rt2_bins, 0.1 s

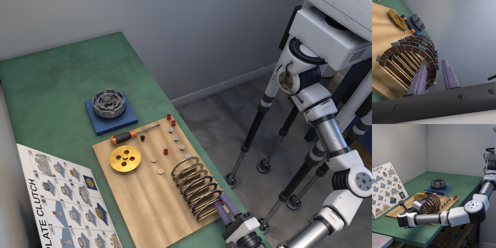R 617 181 121, 1 -100 -1, -39 -2 92, 30. Base. Camera 932 410 933, -35 -52 -78, -87 49 7

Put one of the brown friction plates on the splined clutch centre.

0 128 128 128 128 128 128 254 128 128 128
